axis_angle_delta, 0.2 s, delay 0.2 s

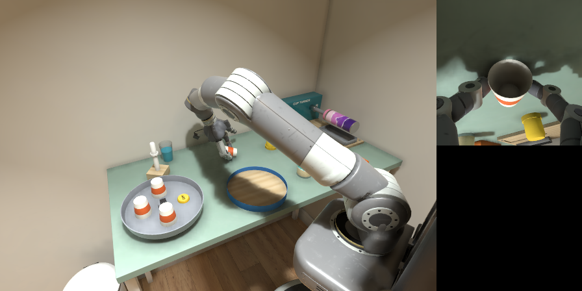R 638 -115 32, -20 -38 -90, 67 -73 16, 48, tips 0 -37 175, 30 116 164, 0 34 178, -30 119 162. Base. Camera 3 535 614, 63 -58 -52, -70 -71 -5

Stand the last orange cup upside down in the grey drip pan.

position: -0.5 -0.3 0.1; rotation: 0.67 -0.73 0.16 27.0; gripper: 5.9; thumb: 0.0 -0.5 0.0; index: 0.0 0.8 -0.7; middle: 0.0 0.6 0.0; ring: 0.0 0.3 -0.3
base: 0.0 0.0 0.0
